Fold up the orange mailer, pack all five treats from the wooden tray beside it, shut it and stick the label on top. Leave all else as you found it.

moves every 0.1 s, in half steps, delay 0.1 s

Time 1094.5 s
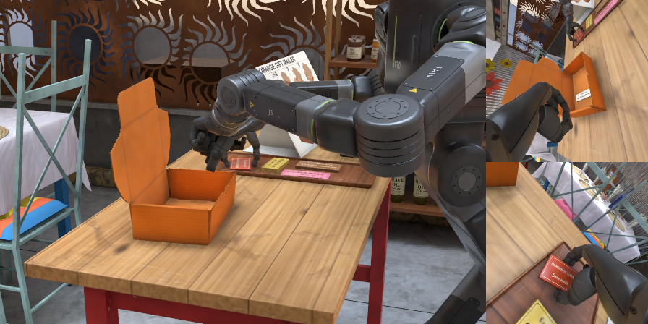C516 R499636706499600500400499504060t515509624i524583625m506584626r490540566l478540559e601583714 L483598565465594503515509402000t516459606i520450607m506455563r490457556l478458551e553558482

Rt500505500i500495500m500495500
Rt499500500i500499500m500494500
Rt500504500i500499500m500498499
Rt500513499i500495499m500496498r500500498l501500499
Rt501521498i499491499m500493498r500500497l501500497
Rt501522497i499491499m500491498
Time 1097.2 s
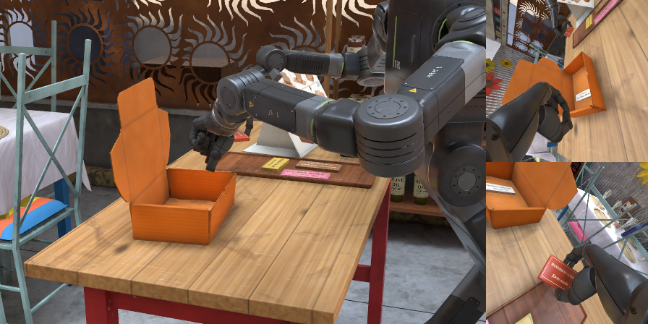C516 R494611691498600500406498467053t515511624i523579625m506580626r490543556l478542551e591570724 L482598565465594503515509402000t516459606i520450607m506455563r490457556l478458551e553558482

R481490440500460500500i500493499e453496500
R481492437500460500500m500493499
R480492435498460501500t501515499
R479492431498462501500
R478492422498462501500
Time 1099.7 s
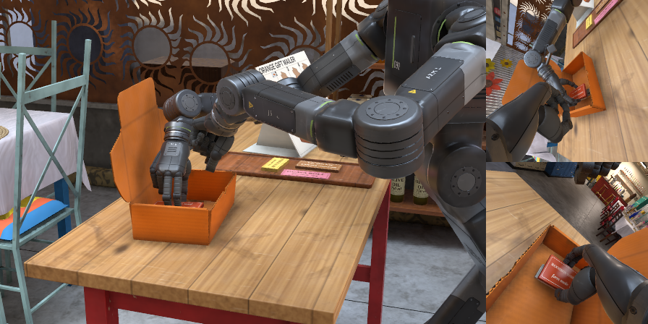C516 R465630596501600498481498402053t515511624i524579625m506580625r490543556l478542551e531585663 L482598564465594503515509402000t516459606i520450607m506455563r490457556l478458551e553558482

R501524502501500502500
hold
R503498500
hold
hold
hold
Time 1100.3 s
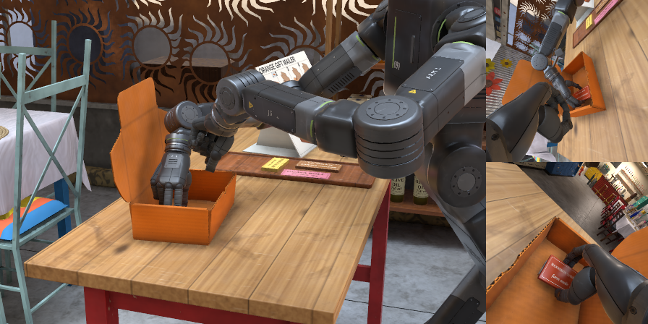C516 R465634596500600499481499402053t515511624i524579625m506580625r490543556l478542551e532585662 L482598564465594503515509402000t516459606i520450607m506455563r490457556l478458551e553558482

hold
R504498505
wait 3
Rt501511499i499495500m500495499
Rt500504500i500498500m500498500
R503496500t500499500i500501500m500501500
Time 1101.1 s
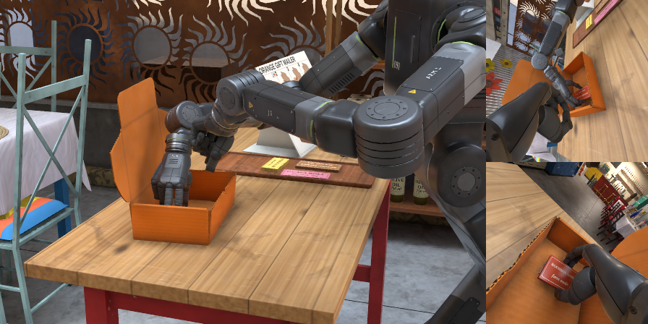C516 R465634597500600499481499402054t515511624i524580625m506580626r490543556l478542551e532586663 L482598564465594503515509402000t516459606i520450607m506455563r490457556l478458551e553558482

Rt500499500i500501500m500501500
Rt500498500i500502500m500502500
R501498502t500498500i500502500m500502500
Rt500495500i500506500m500506500r500499501l500499501
Rt500495500i500508500m500508500r500498504l501497503
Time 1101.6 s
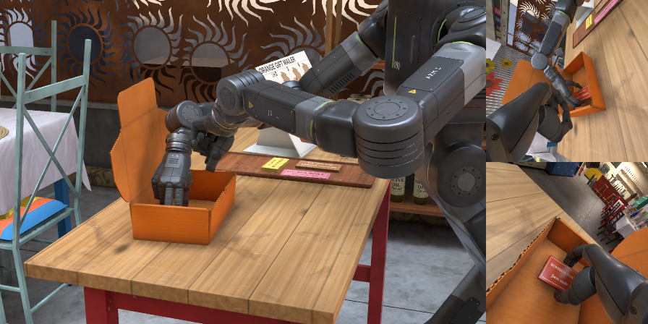C516 R465634597500600499481499402062t515507625i524584625m507584626r490543556l478541551e532586663 L482598564465594503515509402000t516459606i520450607m506455563r490457556l478458551e553558482

Ri500506500l500499504
Rr500499507l501499503
Rl501500505
Rr500500504
R501490502r500500502l500500503
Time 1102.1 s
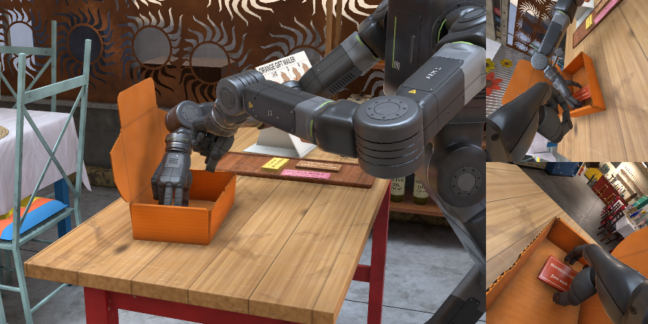C516 R465634597500600499481499402071t515504625i524589625m507590626r490541564l479539557e532586663 L482598564465594503515509402000t516459606i520450607m506455563r490457556l478458551e553558482

R501454502r500500502l500500502
R502416503
R504396509500502500500
R510404517500504500500
R520426537500510500500
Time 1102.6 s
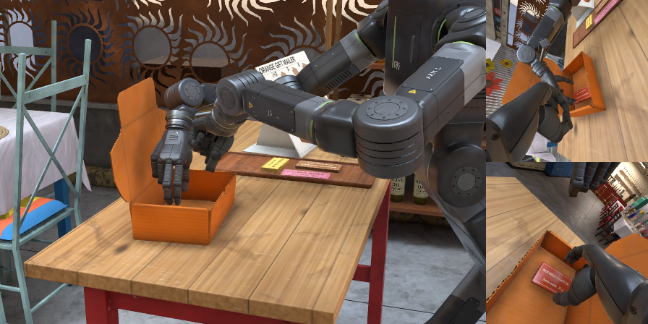C516 R466616598500600499480499402071t515503625i524589625m507590626r490541566l478539559e530582667 L482598564465594503515509402000t516459606i520450607m506455563r490457556l478458551e553558482

R530446558500514500500
R540472582499518498500
R548486596499522498500
R554496604499526498500
R556498608500526500500
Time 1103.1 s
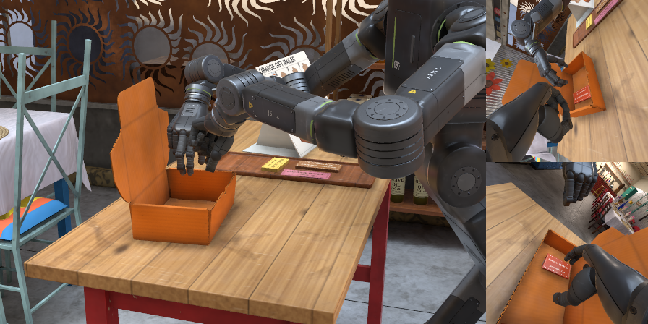C516 R475609617499600498463498407071t515503625i524589625m507590626r490541566l478539559e540584687 L482598564465594503515509402000t516459606i520450607m506455563r490457556l478458551e553558482

R554498609500526500500
R553498607500526500500
R555498606499526498500
R555500606499524498500
R554500604502526499500
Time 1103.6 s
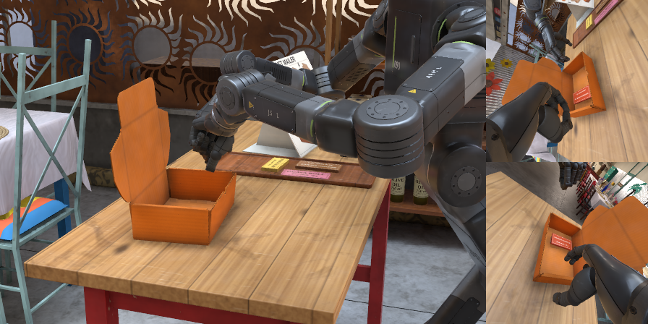C516 R489609644498600498444497417071t515503625i524589625m507590626r490541566l478539559e562580710 L482598564465594503515509402000t516459606i520450607m506455563r490457556l478458551e553558482

R551498601502526499500
R549498595502528499500e593446563
R547500589500530500500e590444553
R545502579500534500500e585450539
R542502571502536499500e580466526
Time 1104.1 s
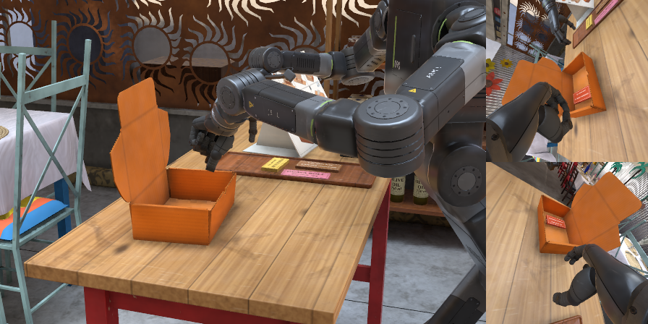C516 R500609667498600498425497434071t515503625i524589625m507590626r490541566l478539559e585567725 L482598565465594503515509402000t516459606i520450607m506455563r490457556l478458551e553559482

R537502562500538497500
R533504555500540497500
R532504551502542499500
R530504548502542499500
R530504545502542499500
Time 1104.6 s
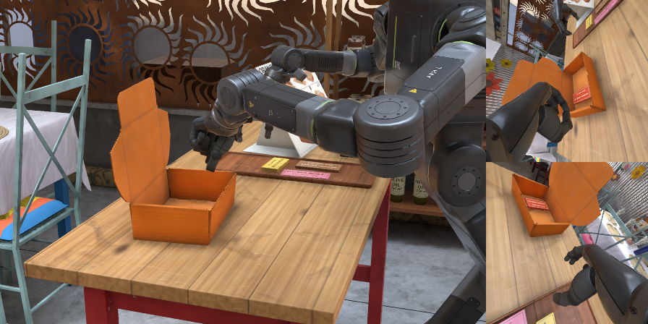C516 R509610682498600499407497463071t515503625i524589625m507590626r490541566l478539559e603570723 L483598565465594503515509402000t516459606i520450607m506455563r490457556l478458551e553559482

R529504546502542499500
R529504546502544499500
R529504546502544499500
R530506545502542499500
R530508545502542499500
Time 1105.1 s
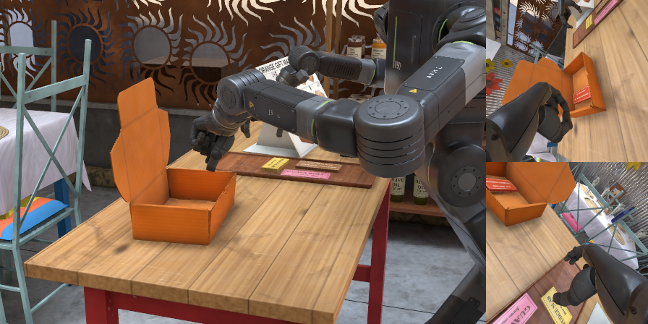C516 R516611693498600500400498499071t515503625i524589625m507590626r490541566l478539559e615577716 L483598565465594503515509402000t516459606i520450607m506455563r490457556l478458551e553559482

R527516544502542499500
R527526544500542500500
R529542546500542500500
R526550543502540499500
R516536525502526499500
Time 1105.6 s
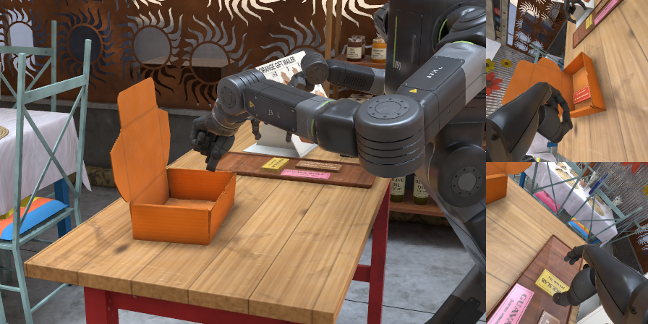C516 R523619705498600500406498534071t515503625i524589625m507590626r490541566l478539559e624584706 L483598565465594503515509402000t516459606i520450607m506455563r490457556l478458551e552559482

R507514510
R500500500
hold
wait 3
R498498497
hold
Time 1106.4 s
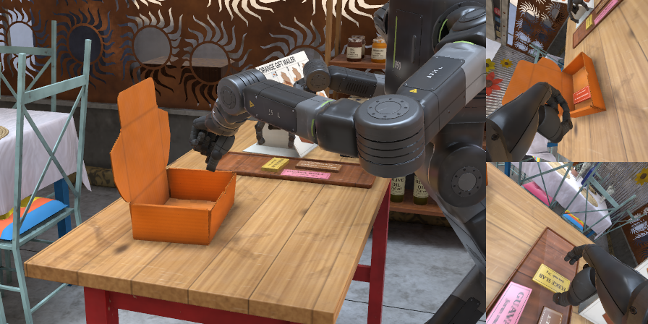C516 R524621706498600501408498539071t515503625i524589625m507590626r490541566l478539559e625585704 L483598565465594503515509402000t516459606i520450607m506455563r490457556l478458551e552559482

R496498498
hold
R499500498
hold
R502514499t500504500i500495500m500495500
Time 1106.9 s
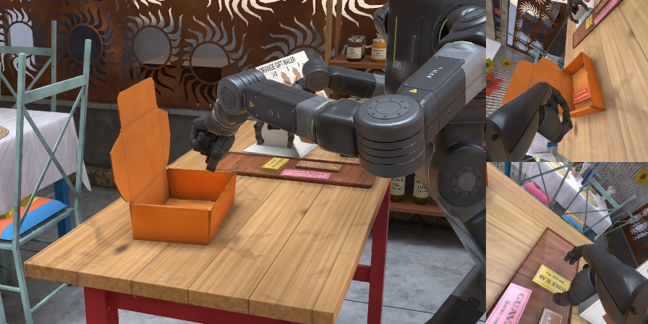C516 R523621706498600501408498539071t515503625i524589625m507590626r490541566l478539559e624586704 L483598565465594503515509402000t516459606i520450607m506455563r490457556l478458551e553559482

R500542500
R500560500t500504500
R498558501t500507500i500496500m500497499r500500499
R498544501t500501500i499500500m500499500r500499500
R500534500i500501500
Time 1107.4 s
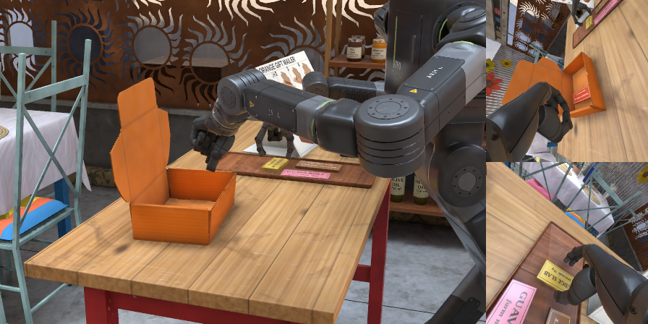C516 R523632706499600501408498539059t515510625i524583625m506584625r490541566l478539559e625589700 L483598565465594503515509402000t516459606i520450607m506455563r490457556l478458551e553559482

R500524497t500498500m500501500
R500512497
Rr500501500
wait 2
Rt500505500i500495500m500495500
hold
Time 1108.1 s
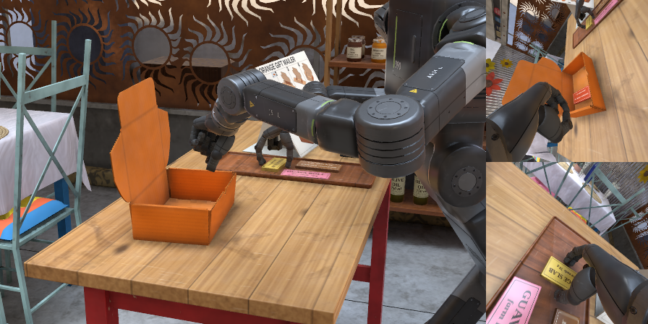C516 R524636706499600501408498539061t515509625i524585625m506585625r490540566l478539559e625590699 L483598565465594503515509402000t516459606i520450607m506455563r490457556l478458551e553559482

R498498501i500495500m500495500
Rt500505500i500495500m500495500
Rt500504500i500495500m500495500
Rt500504500i500495500m500495500
Rt500504500i500495500m500495500
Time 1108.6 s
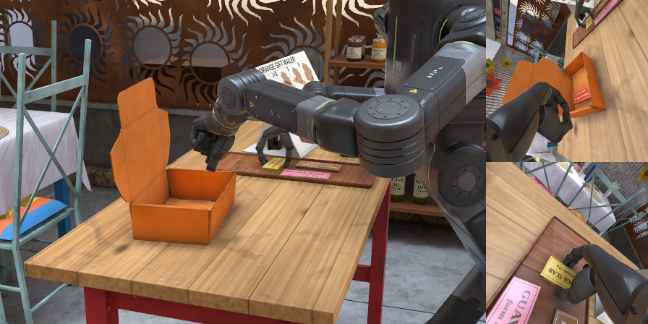C516 R523636706499600501408498539047t515514625i524576625m506576625r490541566l478539559e625589699 L483598565465594503515509402000t516459606i520450607m506455563r490457556l478458551e553559482

Rt499500500i500499500m500499500
Rt500508499i500497499m500497499r500500499
Rt501516498i499494499m500494498r500500497l501500497
Rt502522496i499491498m500491497
Rr500500497
Rt501521496i499489498m499489497r500500497l501500497
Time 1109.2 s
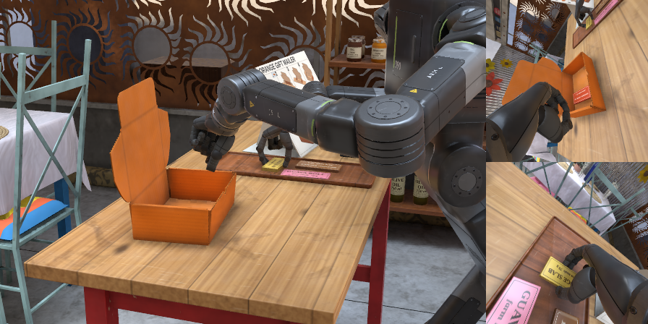C516 R523636706498600501408498539043t515516624i524574625m507574625r490540563l479539557e625590699 L483598565465594503515509402000t516459606i520450607m506455563r490457556l478458551e553559482

hold
Rr500500497
Rr500501497l500500498
hold
Rr500501497l500501498
hold
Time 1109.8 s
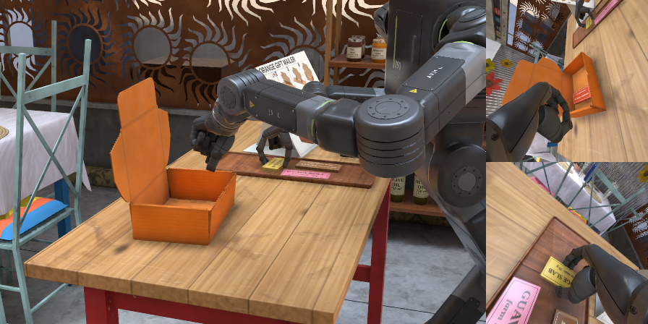C516 R523636706498600501408498539043t515516624i524574625m506574625r490541558l479540552e625590699 L483598565465594503515509402000t516459606i520450607m506455563r490457556l478458551e553559482

hold
R500490497r500501499l500501499
R500480497
R499464498
R499450498r499501499l500501500
R499436498e494476529
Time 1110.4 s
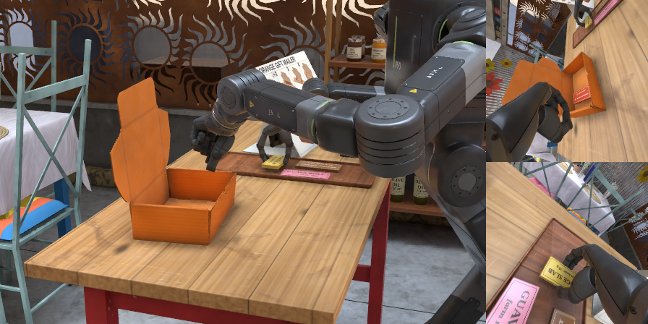C516 R523632706498600501408498539043t515516624i524574625m506574625r490542557l478541551e625588701 L483598565465594503515509402000t516459606i520450607m506455563r490457556l478458551e552559482

R499432498e492474530
R499450498e492482520
Re496494508
hold
hold
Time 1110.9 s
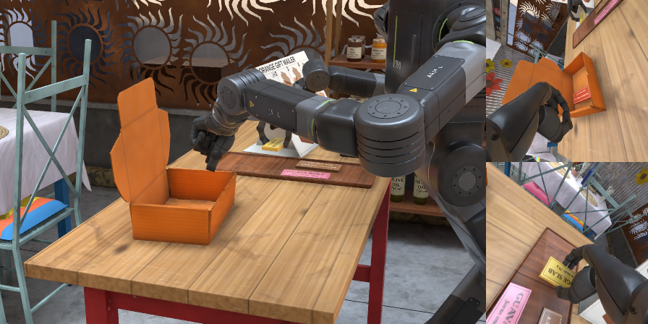C516 R523621706498600501408498539043t515516624i524574625m506574625r489543556l478542551e624585705 L483598565465594503515509402000t516459606i520450607m506455563r490457556l478458551e553558482

hold
R489474481500484500500t501519497i499491499m500491498
R479452464500468500500t501518497m500492498
R471448454500458500500t501517497i499492499
R470460452500458500500t501516497m500492498
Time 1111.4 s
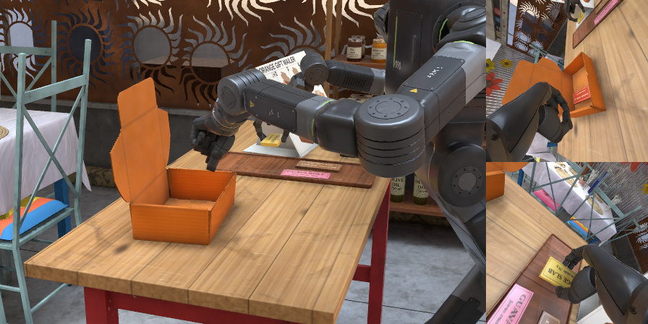C516 R520615701498600501403498522043t515516624i523574625m506574625r489543556l478542551e620581711 L483598565465594503515509402000t516459606i520450607m506455563r490457556l478458551e553558482

R470474452500458500500
R473484453500460500500t501515498
R473490453497460500500m500493499
R472492451498460501500i500493499
R473492453500460500500t501515498m500493498
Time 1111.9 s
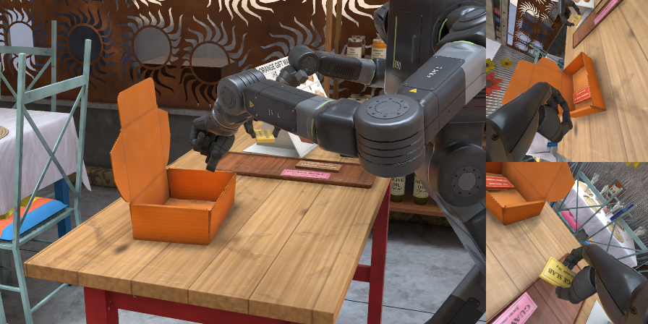C516 R513611689498600500401498488043t515516624i524574625m507574626r489543556l478542551e611574719 L483598565465594503515509402000t516459606i520450607m506455563r490457556l478458551e553558482

R473494453500458500500
R471494454498458501500
R472492451498458501500
R472492451498460501500
R471492450498460501500
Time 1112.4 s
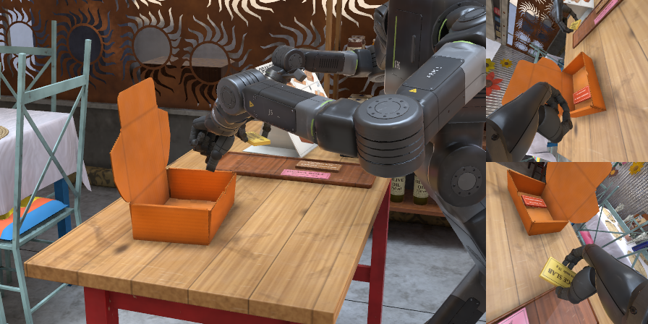C516 R506610678499600499411498454043t515516625i524574626m507574625r489543556l478542551e597566725 L483598565465594503515509402000t516459606i520450607m506455563r490457556l478458551e553558482

R467494445498460501500
R464494440500462500500
R459496433500462500500e419526480
R456496426498464501500
R452496416498464501500
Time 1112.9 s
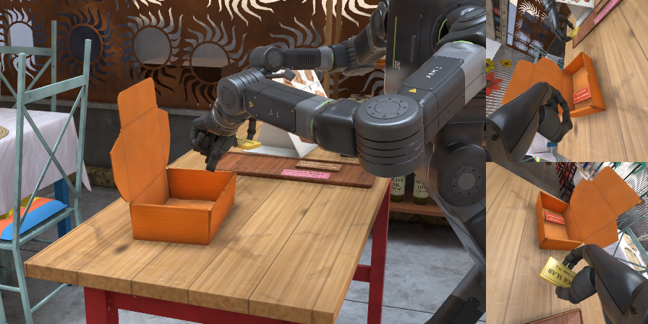C516 R497609663499600498431498427043t515516625i524574626m507574625r489543556l478542551e577568723 L482598565465594503515509402000t516459606i520450607m506455563r490457556l478458551e552558482

R447494410500464500500
R442496404500464500500
R440496400500464500500
R441496402500466503500
R443496401500466503500
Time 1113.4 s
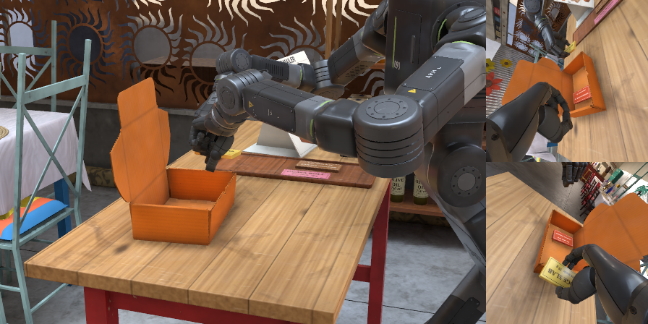C516 R482609640500600498457498410043t515516625i524574626m507574625r489543556l478542551e553579705 L482598564465594503515509402000t516459606i520450607m506455563r490457556l478458551e552558482

R446502406501468502500
R449510413500470500500
R461526432500478500500
R471542450498482501500
R483562470500490503500
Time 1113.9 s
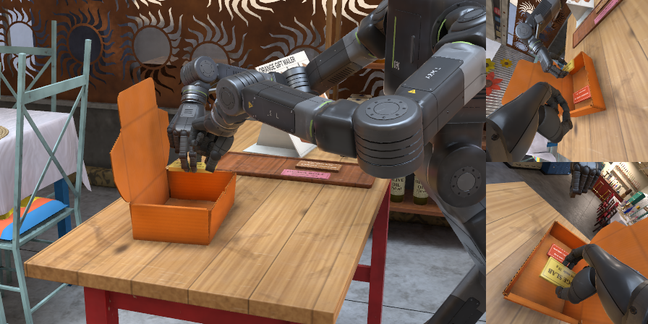C516 R470614621501600499478499402043t515516625i524574626m507574625r489543556l478542551e537581685 L482598564465594503515509402000t516459606i520450607m506455563r490457556l478458551e553558482

R492576486
R499584496t502514498m499493498
R502580499
R503564500
R501544502500498500500
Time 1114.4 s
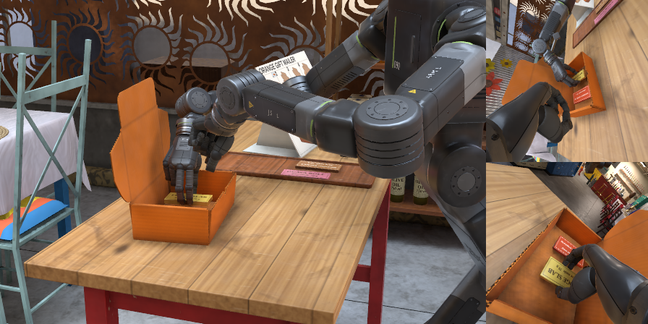C516 R469634619500600499480499402043t516516625i524574626m506574625r489543556l478542551e539586680 L482598564465594503515509402000t516459606i520450607m506455563r490457556l478458551e553558482

R501520502
R503506500
R503498500
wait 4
R504496502
hold
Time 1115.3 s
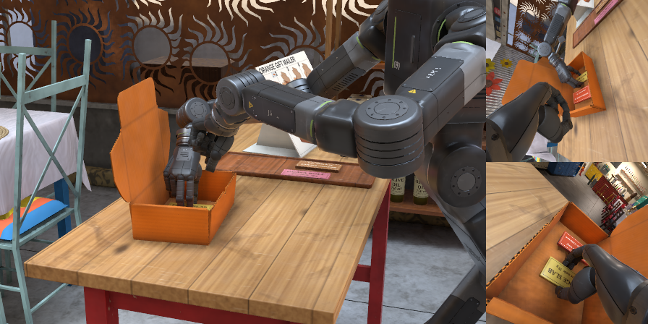C516 R469637619500600498481499402043t516516625i524574626m506574625r489543556l478542551e539587679 L482598564465594503515509402000t516459606i520450607m506455563r490457556l478458551e553558482

hold
hold
hold
Re506510488
Rt500514498e511520477
Re513524471
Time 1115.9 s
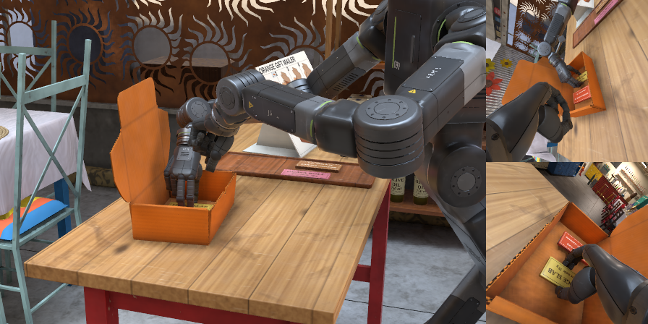C516 R469636619500600498481498402043t516516625i524574626m506574625r489543556l478542551e540589678 L482598564465594503515509402000t516459606i520450607m506455563r490457556l478458551e553558482

Re512522472
hold
hold
hold
Rt500511499i499495499m500495499
Rt500504500i500498500m500498500
